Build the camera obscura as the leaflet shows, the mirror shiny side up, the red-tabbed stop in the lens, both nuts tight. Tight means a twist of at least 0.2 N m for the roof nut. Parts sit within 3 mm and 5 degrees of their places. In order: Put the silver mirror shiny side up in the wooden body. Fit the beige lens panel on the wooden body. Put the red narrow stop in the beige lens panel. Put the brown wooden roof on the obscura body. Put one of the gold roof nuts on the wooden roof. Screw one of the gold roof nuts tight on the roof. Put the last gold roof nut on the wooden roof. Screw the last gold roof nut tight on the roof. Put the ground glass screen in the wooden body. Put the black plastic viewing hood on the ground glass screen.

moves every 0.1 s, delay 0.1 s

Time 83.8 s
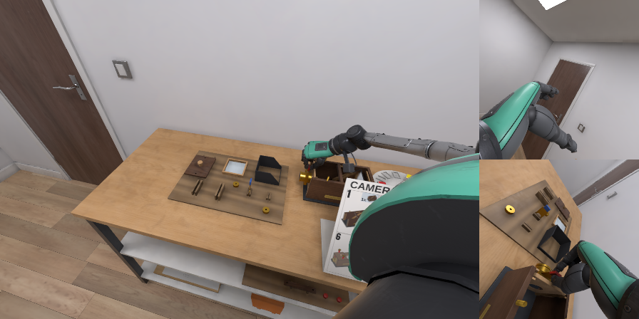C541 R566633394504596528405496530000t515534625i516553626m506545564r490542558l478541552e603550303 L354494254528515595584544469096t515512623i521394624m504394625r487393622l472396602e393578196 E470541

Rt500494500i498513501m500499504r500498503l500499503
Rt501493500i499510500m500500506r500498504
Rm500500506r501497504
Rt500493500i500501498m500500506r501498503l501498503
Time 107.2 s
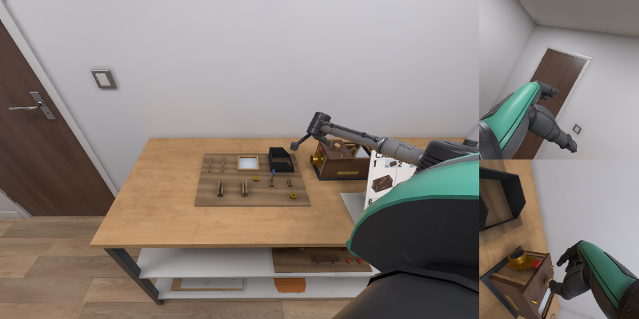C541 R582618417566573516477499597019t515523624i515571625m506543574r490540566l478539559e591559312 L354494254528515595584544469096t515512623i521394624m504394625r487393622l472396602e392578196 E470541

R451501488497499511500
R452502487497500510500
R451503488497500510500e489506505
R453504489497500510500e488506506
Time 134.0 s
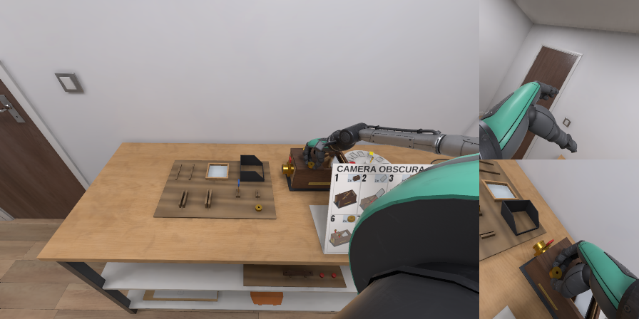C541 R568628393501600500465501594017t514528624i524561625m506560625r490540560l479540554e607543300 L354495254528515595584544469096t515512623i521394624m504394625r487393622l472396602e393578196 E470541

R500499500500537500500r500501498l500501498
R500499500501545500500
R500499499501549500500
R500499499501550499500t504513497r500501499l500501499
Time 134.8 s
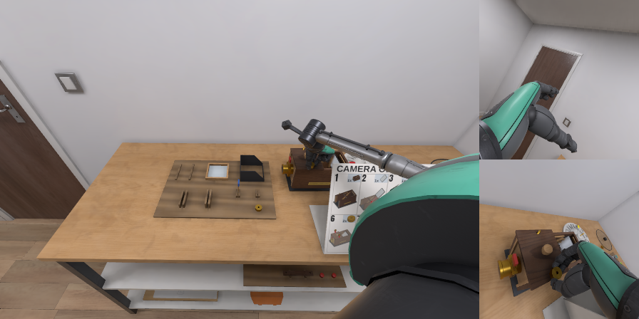C541 R568628393499600501580500560017t514528624i524561626m506560625r490542557l478542551e594566305 L354495254528515595584544469096t515512623i521394624m504394625r487393622l472396602e393578196 E470541

R498501498499550499500
R498501497499546499500
R498500497498529499500
R498501497498511500500
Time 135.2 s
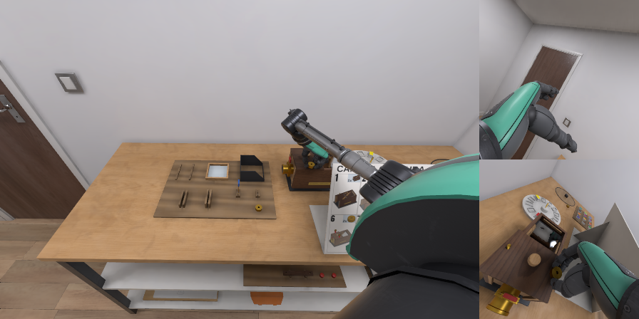C541 R568628393500600501599500486017t514528624i524562626m506560625r490542556l478542551e571574316 L354495254528515595584544469096t515512623i521394624m504394625r487393622l472396602e393578196 E470541

hold
hold
R499500498499494500500t501509498i499493498m500497499
R499500499499485500500t500503499i500497499m500499499
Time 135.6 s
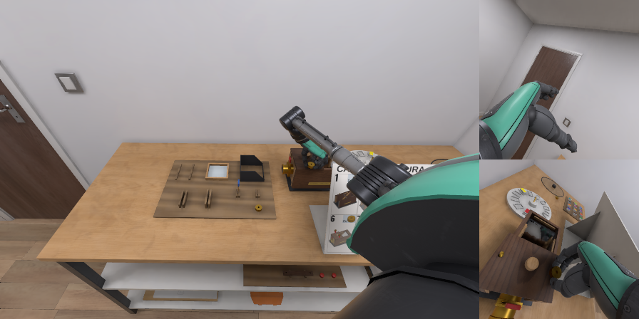C541 R568628393500600501598500482017t515528624i524562626m506560625r490542556l478542551e570573316 L354495254528515595584544469096t515512623i521394624m504394625r487393622l472396602e393578196 E470541

R500500500500471501500t499500500i500501500m500501500e532498486
R501500500500457501500t499499500m500501500
R501500500500451500500t500498500i499502500m500502500
R501499501499450500500t500498500i500502500m500503500
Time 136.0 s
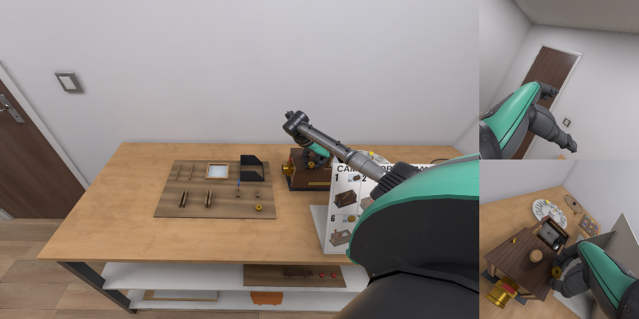C541 R568628393500600500597500523020t515527624i524564626m506561625r490542556l478542551e583572310 L354495254528515595584544469096t515512623i521394624m504394625r487393622l472396602e393578196 E470541

R500499502499449501500t500496500i500506500m500506500r500499501l500499501
R499499502500449501500t500498500r500497503l500498504e539457485
R499499502500449501500i500503499m501504500r500499506l500499503
R500499501499451501500r500499505l501499505
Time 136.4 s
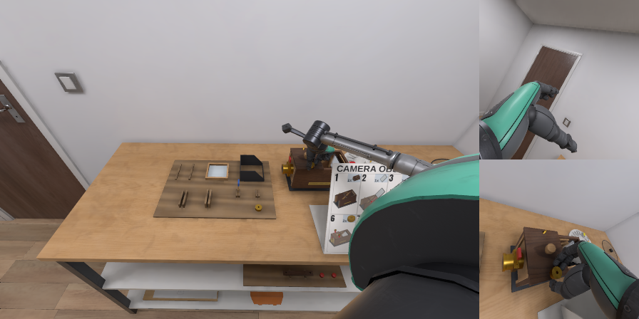C541 R568628393501600500555499584028t515524624i524569626m506567625r490541558l478541552e600559302 L354494254528515595584544469096t515512623i521394624m504394625r487393622l472396602e392578196 E470541

R500498501499457501500t500501500
R500498502500463502500r500500502l501499504
R501499502500466502500r500500502
R502499502500469501500r500500502
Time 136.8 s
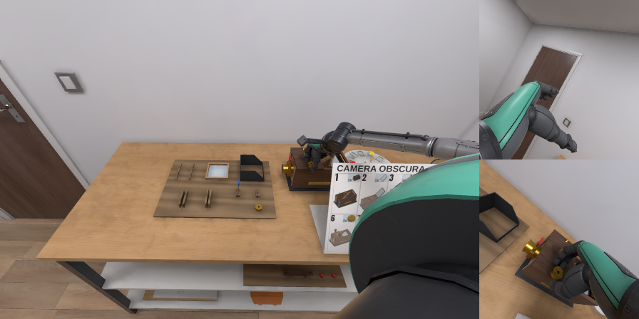C541 R567628392501600499492501600029t515525624i524569625m507568625r490540563l479539557e606544300 L354494254528515595584544469096t515512623i521394624m504394625r487393622l472396602e392577196 E470541

R502499502500472501500r500500502l500500501
R501499502500472501500m500501501
R500499502500470501500
R500499501500466501500r500500501
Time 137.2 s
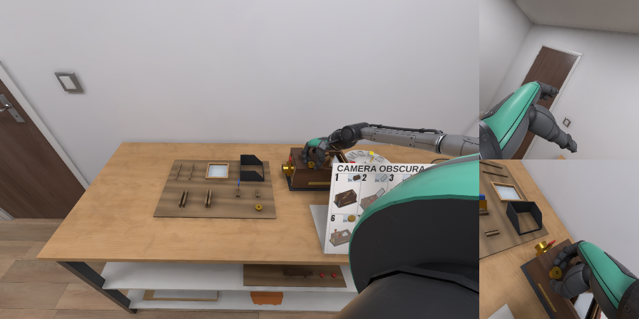C541 R568628393501600499450501586029t515525624i524569625m507568625r490540565l478539559e606546300 L354494254528515595584544469096t515512623i521394624m504394625r487393622l472396602e392578196 E470541

R500500500500462500500
R500501500500457500500
R499501500500454501500
R497501499499467501500
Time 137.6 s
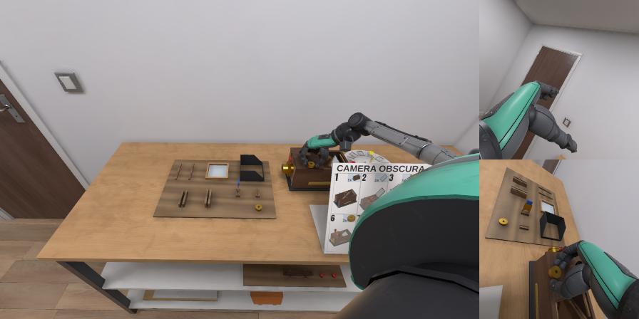C541 R568628394500600500411500546029t515525624i524569625m507569626r490540566l478539559e598560305 L354494254528515595584544469096t515512623i521394624m504394625r487393622l472396602e392578196 E470541

R498500499499486500500
hold
R501499499500500499500
hold
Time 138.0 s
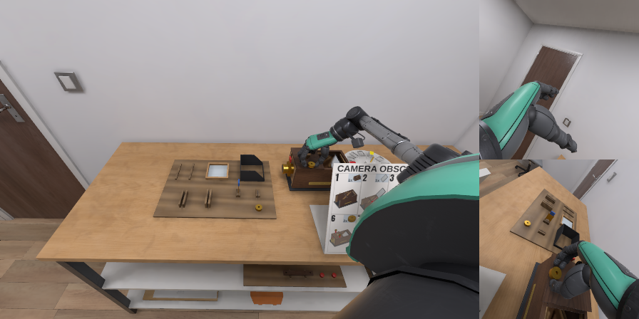C541 R568628393499600500402499518029t515525624i524569625m507569626r490540566l478539559e589563311 L354494254528515595584544469096t515512623i521394624m504394625r487393622l472396602e393577196 E470541

Rt500502500i500499500m500497499
R500500500500501500500t500505500i500496500m500494499
R500500500500502500500m500494500
R500500500500502500500t500502500i500496500m500496500
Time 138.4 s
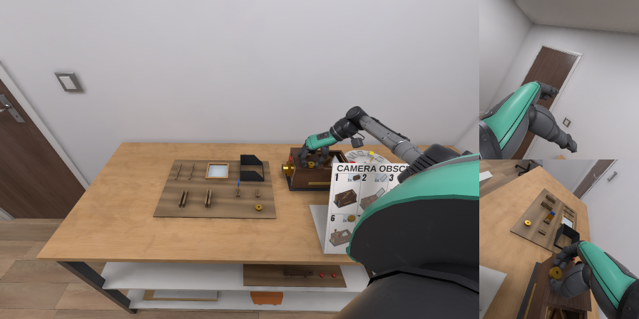C541 R567628393500600500402500518025t515527624i524568625m507566625r490540566l478539559e589563311 L354494254528515595584544469096t515512623i521394624m504394625r487393622l472396602e392578196 E470541

R500499500500502500500t500499500i500496500m500496500
R500499500500502500500i500496500m500495500
R500500500500503500500i500496500m500495500
R501500500500507500500i499495500m500501500
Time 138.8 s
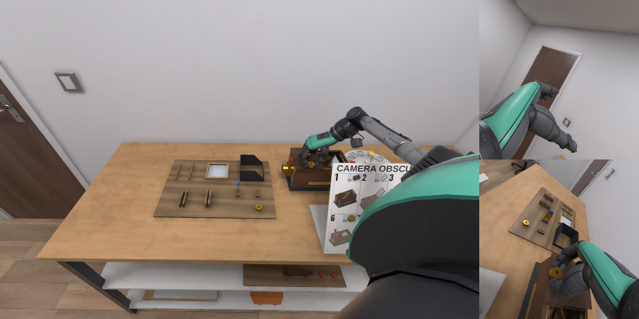C541 R567628393500600500402500521021t514526625i524563625m507561625r490540566l478539559e590563311 L354494254528515595584544469096t515512623i521394624m504394625r487393622l472396602e392578196 E470541

R502500500500512499500t501507499i499499500m500499499
R503500500501525499500t501512498i499498499m499496498r500501498l501500498e525494478
R503499500501540499500t502516496i499495498m499493497r500500497
R501499500501541500500i499492497m499492497l501500497
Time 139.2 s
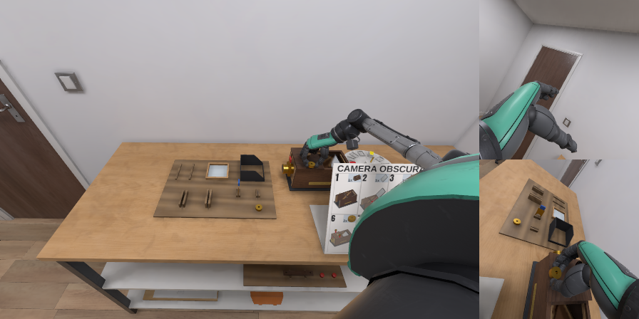C541 R568628393501600500409501542018t514529624i524563626m506561625r490540566l479539559e597562305 L354494254528515595584544469096t515512623i521394624m504394625r487393622l472396602e393578196 E470541

R499499500501535500500t501511497i498490497r500500497
R499498501501532500500r500500497l501500497
R499499500501531500500r500500497
R499499500501529500500t501513496i499492497m500494497r500500497l500500498
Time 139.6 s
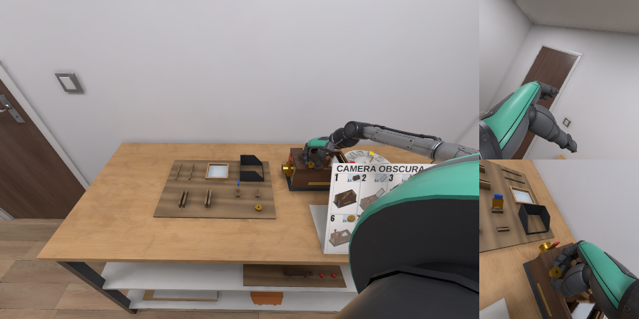C541 R568628393501600500445501584016t514529624i524562625m506560625r490540562l479539556e606549299 L354494254528515595584544469096t515512623i521394624m504394625r487393622l472396602e392578196 E470541

R500498500500528501500r500501497l500500498
R500499499500530501500
R500499499501537500500t503513496i499494498r500501498l500501498e498517498
R500499499501543500500
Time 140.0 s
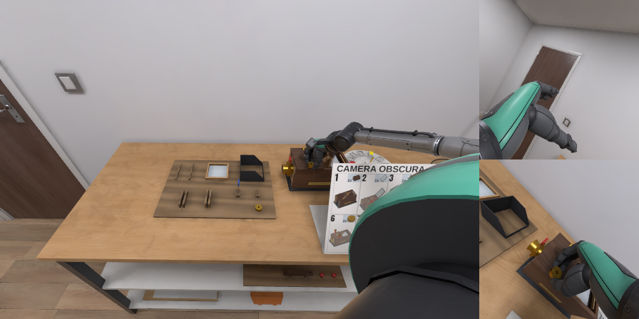C541 R568628393500600499486501599016t513529624i524562625m506560625r490540559l479539553e607545300 L354494254528515595584544469096t515512623i521394624m504394625r487393622l472396602e392578196 E470541

R500499499501547500500
R500499499500550499500t503513497r500501499l500501499
R500499499500551499500
R499499499500550499500
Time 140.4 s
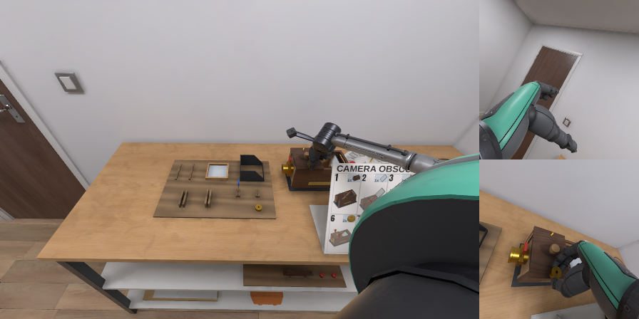C541 R568628393499600500551500586016t514529624i524562625m506560625r490541557l479540552e601561300 L354494254528515595584544469096t515512623i521394624m504394625r487393622l472396602e392578196 E470541

R499500499499550499500r499501499l500501499
R499500498499550500500
R499500498499550500500e450510527
R498500498499548499500
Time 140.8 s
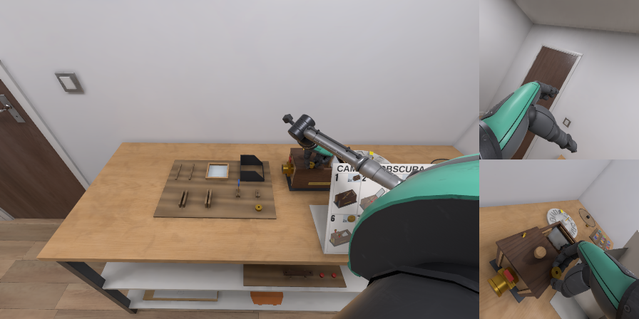C541 R568628393499600501596500529017t513528624i524561625m506559625r490542556l478542551e583575308 L354494254528515595584544469096t515512623i521394624m504394625r487393622l472396602e393578196 E470541

R498500498499531499500
R498500498499512500500
Rt503511497m500495498r500501500
R500500499499500500500t503509498i499495499m500496499
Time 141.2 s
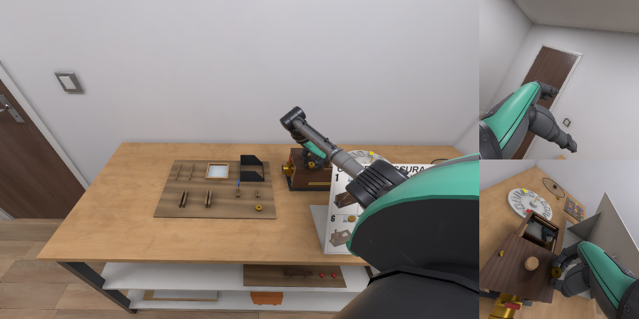C541 R568628392500600501598500482016t514529624i524562625m506560625r490542556l478542551e570575315 L354495254528515595584544469096t515512623i521394624m504394625r487393622l472396602e393578196 E470541

hold
hold
hold
hold
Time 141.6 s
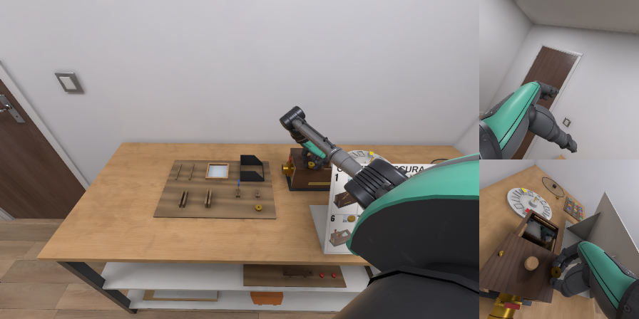C541 R568628392500600500598500482017t515529624i524562625m506560625r490543556l478542551e569575315 L354495254528515595584544469096t515512623i521394624m504394625r487393622l472396602e393578196 E470541

hold
R500501499
hold
Rt500510497i498494498m500496498
Rt500511497i498493498
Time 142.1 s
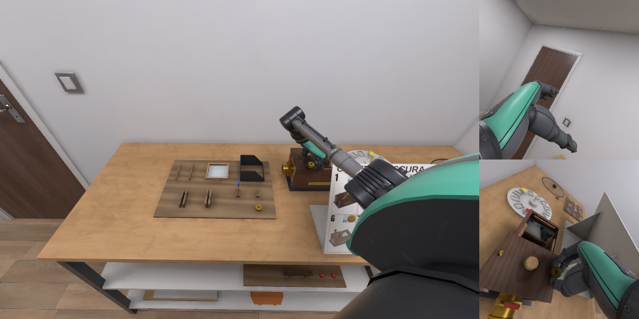C541 R568628392500600500598500482017t515529624i524562625m506559625r490543556l478542551e569575315 L354495254528515595584544469096t515512623i521394624m504394625r487393622l472396602e393578196 E470541

Rt500513496i498492497m500495497
R500501499500498500500t500507499i499496499m500497499
R500501499500492500500t500501500i501500500m500500501
R501500500500481500500t500499500i500501500m500501500
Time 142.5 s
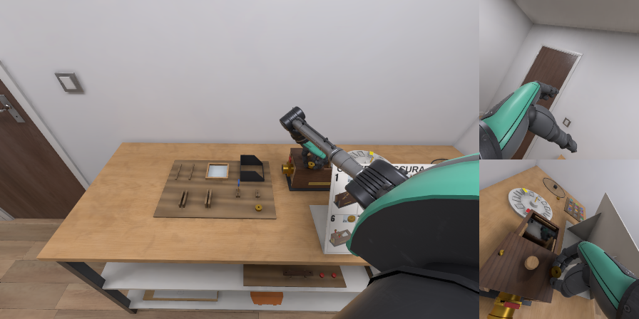C541 R568628392500600500599500485017t515529624i524563625m506559625r490543556l478542551e569575315 L354495254528515595584544469096t515512623i521394624m504394625r487393622l472396602e393578196 E470541

R501500501500465500500t500498500i500502500m500502500
R501500501500454501500t500498500i500502500m500503500e547492477
R501499501500450501500t500498500i500502500m500503500
R501498501500449501500t500496500i500504500m500509500r500499502l500499501
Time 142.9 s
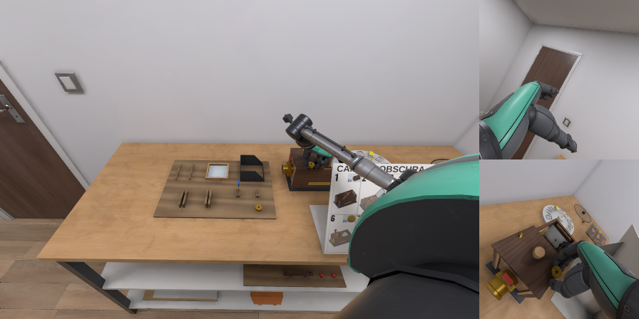C541 R568629392500600500592500539022t515526625i524565626m506562625r490543556l478542551e583575308 L354495254528515595584544469096t515512623i521394624m504394625r487393622l472396602e393578196 E470541

R500498502500449501500t500497500m500507500r500500504l501498505e544466481
R499498502500450501500t500499500r500499504l500498504
R499498502500450501500t500501500m500501500r500498506l501499506
R499498502500452501500r500498505
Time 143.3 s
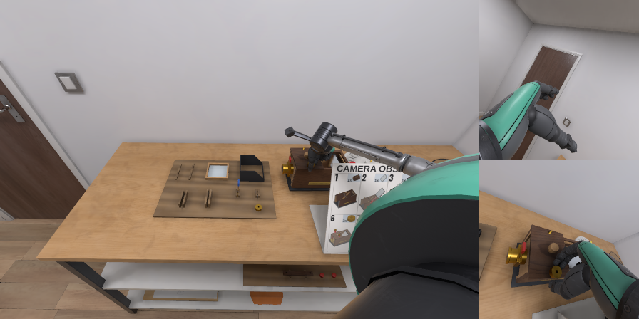C541 R568629392501600499540500592030t515523625i524569626m506569625r490542560l478540555e601561300 L354494254528515595584544469096t515512623i521394624m504394625r487393622l472396602e392578196 E470541

R499498502500459501500r500499504l501500504
R499498502500465502500r500500502e504470505
R500498502500468502500r500500502
R502497503500470501500
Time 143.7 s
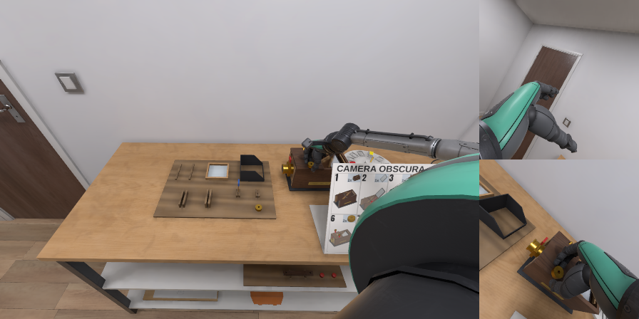C541 R568629392501600499481501598029t515524625i524569626m506568625r490541565l479539559e607546300 L354494254528515595584544469096t515512623i521394624m504394625r487393622l472396602e392578196 E470541

R502498502500471501500
R501499502500471501500
R501500501500468501500
R500500500500463501500
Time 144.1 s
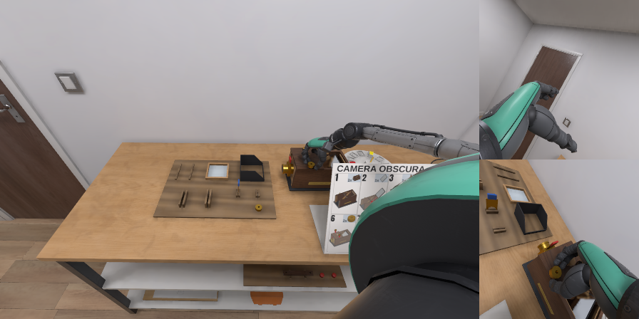C541 R568628393501600499441501580029t515524625i524569626m506569625r490540566l479540559e606548300 L354494254528515595584544469096t515512623i521394624m504394625r487393622l472396602e392578196 E470541

R499500500500460500500
R499501500500456500500
R498501500500459501500
R497500499500475501500e470509521
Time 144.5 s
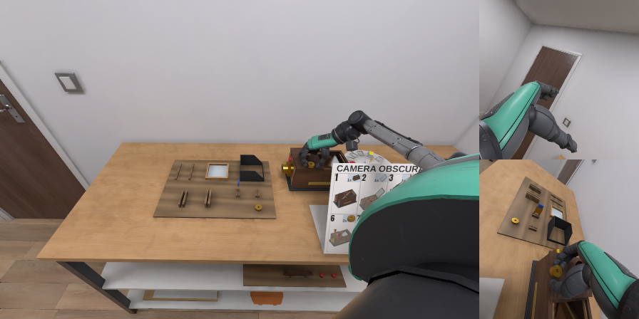C541 R568628393500600500405500531029t515524625i524569626m506569625r490540566l479540559e595562306 L354494254528515595584544469096t515512623i521394624m504394625r487393622l472396602e392578196 E470541

hold
hold
hold
hold
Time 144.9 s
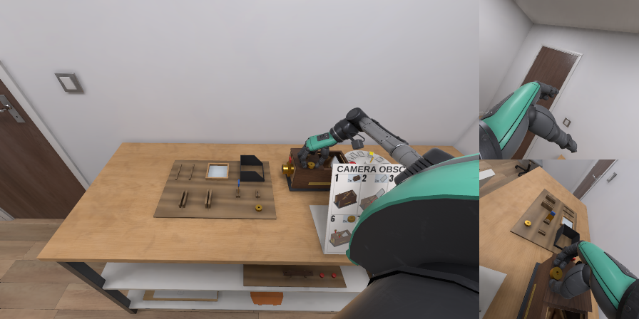C541 R568629393499600500402499518029t515524625i524569626m506569625r490540566l479540559e588565311 L354495254528515595584544469096t515512623i521394624m504394625r487393622l472396602e393578196 E470541

hold
R500499501
R500499501
hold
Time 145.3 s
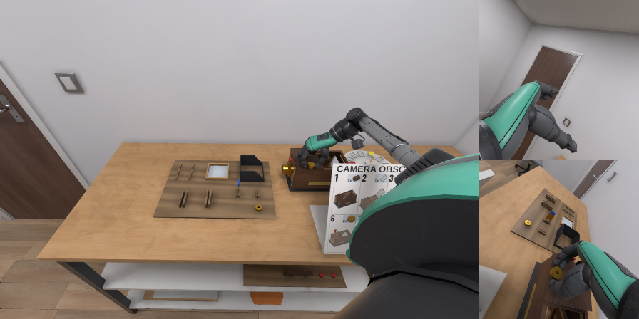C541 R568628393500600500402500518029t515524625i524569626m506569625r490540566l479540559e588565311 L354495254528515595584544469096t515512623i521394624m504394625r487393622l472396602e393578196 E470541

hold
R500500500500501500500t500504500i500495500m500496500
R500500500500502500500t500506500i500494500m500495500
R500499500500502500500i500494500m500495500
R500499500500502500500t500500499i500494500m500495500
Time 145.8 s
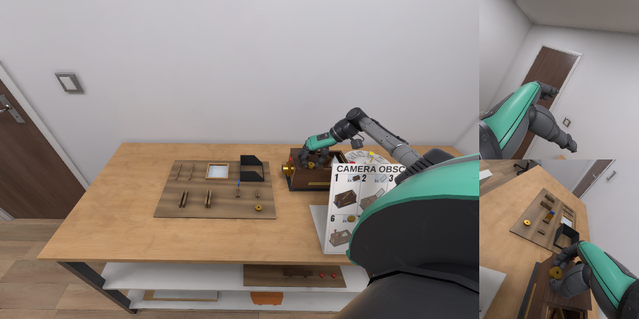C541 R568628393500600500402500520024t515527625i524565626m506566625r490540566l479540559e588565311 L354495254528515595584544469096t515512623i521394624m504394625r487393622l472396602e393578196 E470541

R500500500500502500500t500499500i500494500m500495500
R500500500500503500500i500499499m500495500
R501500500500507499500m500495500
R502500500500514499500t501506499i499495499m500499499
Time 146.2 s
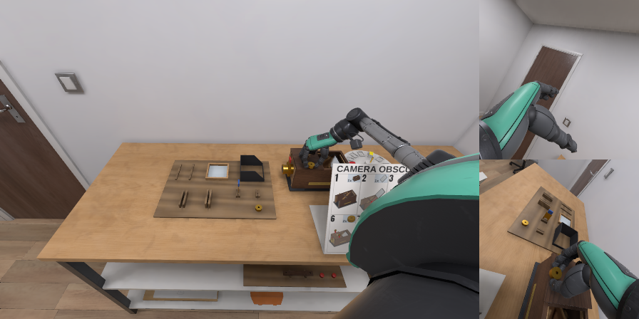C541 R567628393500600500403500523020t515526625i524561626m506561626r490540566l479540559e590565310 L354495254528515595584544469096t515512623i521394624m504394625r487393622l472396602e393578196 E470541

R502500500500528499500t501511497i499492499m500497498r500500498l500500498
R503500500500540500500t501516496i498489498m499494497r500500497
R502499500501541500500m499493497l501500497
R501499500501536500500t502513496i498489496r500500497e523468489
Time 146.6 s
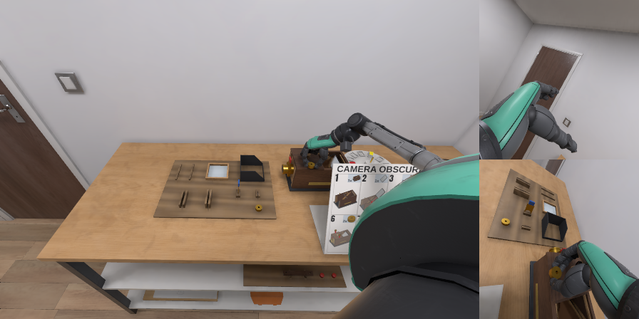C541 R568628393501600499419501558018t515529624i525562626m506561625r490540564l479540558e600562301 L354495254528515595584544469096t515512623i521394624m504394625r487393622l472396602e393578196 E470541

R500499501501534500500r500500497l501501498
R500499500501532500500l500500498e509472500
R499499499501531500500r500500497l500500498e504491498
R499500499500531500500e501515491
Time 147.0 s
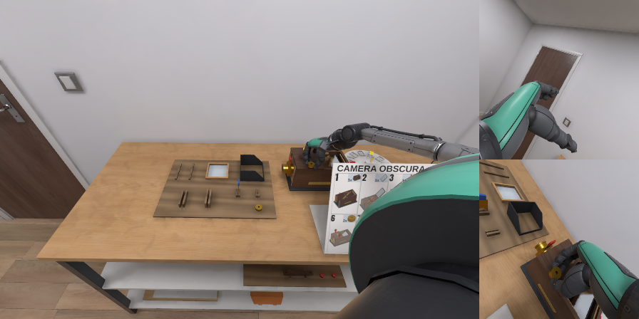C541 R568628393500600500458500591017t514528624i525560626m506560625r490540561l479540555e607549298 L354494254528515595584544469096t515512623i521394624m504394625r487393622l472396602e392577196 E470541

R500500499500537500500t504515496r500501497l500501498e496531491
R501499498500545499500
R500500498501549499500
R500500499501550499500t503514496r500501498l500501498
